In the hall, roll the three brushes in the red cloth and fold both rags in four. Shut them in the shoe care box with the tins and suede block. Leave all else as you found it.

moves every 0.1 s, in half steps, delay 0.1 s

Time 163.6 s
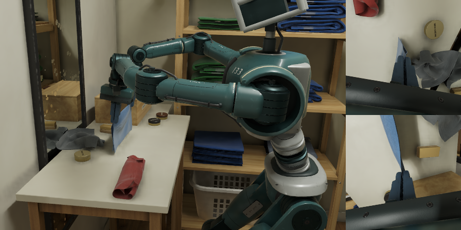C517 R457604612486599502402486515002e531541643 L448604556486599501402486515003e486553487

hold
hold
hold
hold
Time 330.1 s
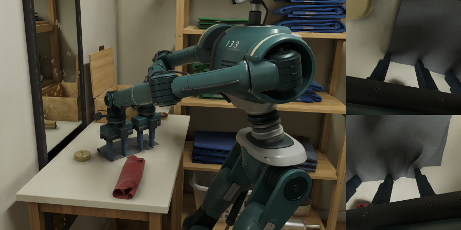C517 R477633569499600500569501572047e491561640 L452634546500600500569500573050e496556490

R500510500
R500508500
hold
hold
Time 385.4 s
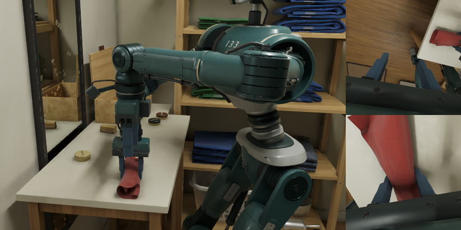C517 R469633507500600500400500504044e474572581 L477584447500600500508500600060e540529406

R500484500
R500482500
R500482500
R500484500
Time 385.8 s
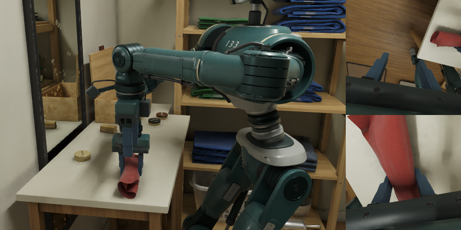C517 R469629507500600500400500504044e473570581 L477584447500600500508500600060e540529406

R500486500
R498490500
R498494500
R500496500
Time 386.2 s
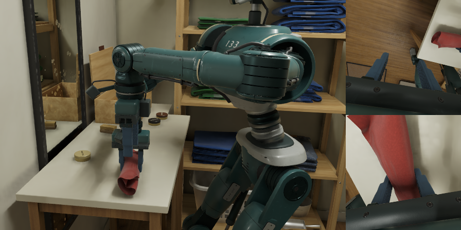C517 R469627507500600500400500504044e473569581 L477584447500600500508500600060e540529406

hold
hold
R500500500500500500497
R500502500
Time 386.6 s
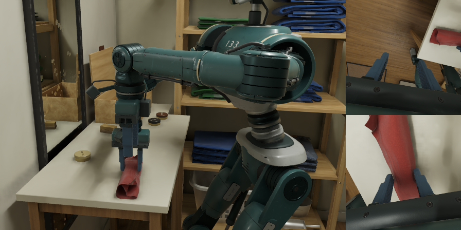C517 R469626507500600500400500504042e473569581 L477584447500600500508500600060e540529406

hold
hold
hold
hold
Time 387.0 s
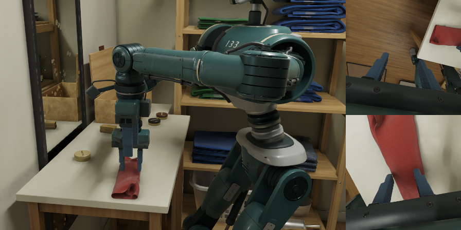C517 R469626507500600500400500504040e473569581 L477584447500600500508500600060e540529406

R500500500500500500497
hold
R500500500500500500497
hold
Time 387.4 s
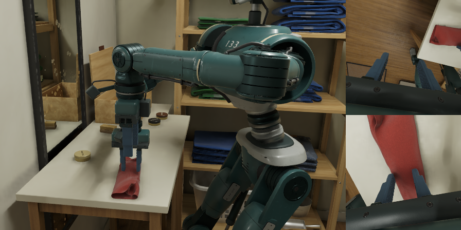C517 R469626507500600500400500504033e473569581 L477584447500600500508500600060e540529406

R500500500500500500497
hold
R500500500500500500497
hold
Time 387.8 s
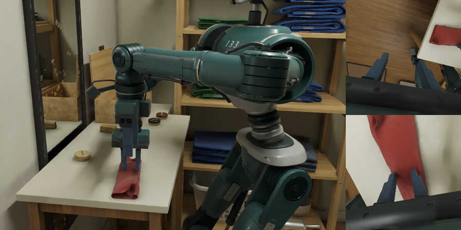C517 R469626507500600500400500504027e473569581 L477584447500600500508500600060e540529406

R500500500500500500497
hold
R500500500500500500497
hold
